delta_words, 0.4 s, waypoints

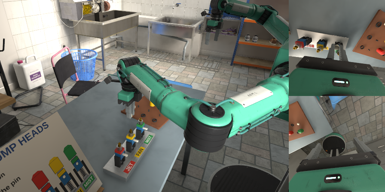R 419 325 1254, 0 100 0, 66 0 75, 110. L -43 497 706, 1 100 0, 43 -1 90, 15. Camera 642, 2 50 86, 100 -3 0

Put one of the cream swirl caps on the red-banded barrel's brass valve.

R right 0 tipaway 0 L left 24 up 28 near 115 tipaway 0 close 3
